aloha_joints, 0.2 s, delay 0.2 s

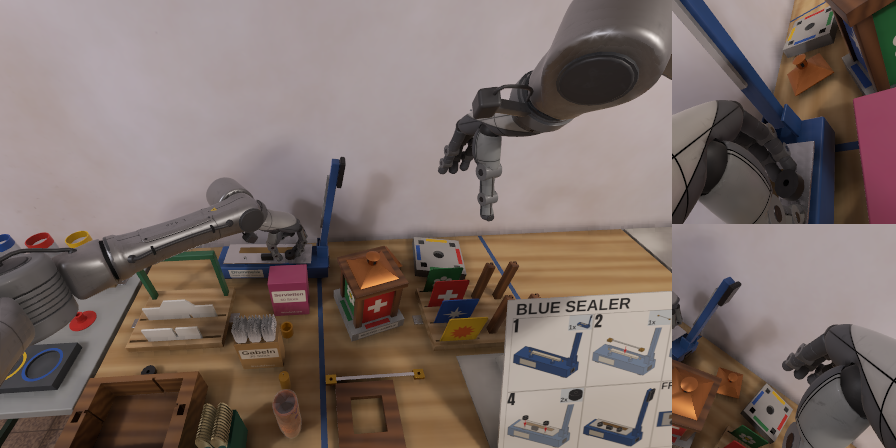R joints 68 75 -31 123 -103 98 -121, 509 -238 410, 0 0 -100, 100 0 0, 104, tips 9 -10 133, 25 112 135, 7 113 135, -11 113 131. L joints 61 37 -65 85 75 -50 -8, 718 60 84, 0 2 -100, -45 89 2, 31, tips 15 -27 134, 25 -74 135, 7 -74 135, -10 -43 71. Torso joints 760. Base. Head -6 40. Camera 140 -9 668, 76 -7 -65, -10 -100 0
[1.066, 0.644, -1.130, 1.479, 1.304, -0.876, -0.140, 0.30, 0.015, -0.027, 0.134, 0.025, -0.074, 0.135, 0.007, -0.074, 0.135, -0.010, -0.043, 0.071, 1.195, 1.303, -0.534, 2.140, -1.791, 1.702, -2.119, 1.00, 0.009, -0.010, 0.133, 0.025, 0.112, 0.135, 0.007, 0.113, 0.135, -0.011, 0.113, 0.131, 0.760, 0.000, 0.000, 0.000, -0.098, 0.701]

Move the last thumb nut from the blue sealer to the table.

[1.128, 0.571, -1.064, 1.249, 1.689, -1.053, -0.811, 0.19, 0.016, -0.036, 0.134, 0.025, -0.076, 0.135, 0.007, -0.064, 0.135, -0.010, -0.043, 0.071, 1.197, 1.303, -0.534, 2.143, -1.790, 1.705, -2.117, 1.00, 0.009, -0.010, 0.133, 0.025, 0.112, 0.135, 0.007, 0.113, 0.135, -0.011, 0.113, 0.131, 0.760, 0.000, 0.000, 0.000, -0.098, 0.701]
